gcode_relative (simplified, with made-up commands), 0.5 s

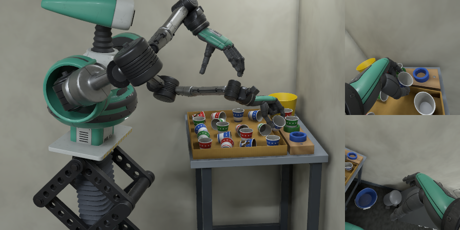R 431 -6 388, 0 0 -100, 100 0 0, 96, tips 15 -12 123, 21 106 124, 4 106 125, -13 107 122, -28 104 102. L 572 384 101, 47 -1 -88, -60 -74 -31, 25, tips 15 -18 124, 15 -73 125, 6 -44 67, -10 -41 60, -21 -40 54. Base. Camera 719 -1469 748, -28 91 -32, 96 28 -4

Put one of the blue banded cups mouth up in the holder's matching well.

T2 G91 G1 X37.4 Y-5.0 Z18.1 A-18.0 B-11.0 C5.3 S9.4
T2 M100 (thumb) -0.1 -1.4 0.5
T2 M100 (little) -0.5 -1.0 0.2
